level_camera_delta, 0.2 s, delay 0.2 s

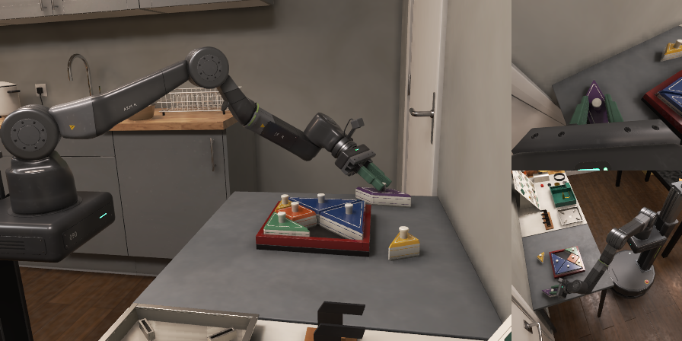R 311 333 1098, 61 57 -55, -67 0 -74, 30. Base. Camera 387, -1 25 97, 100 5 0

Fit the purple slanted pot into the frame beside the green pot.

R500500500500500500470 B500500500
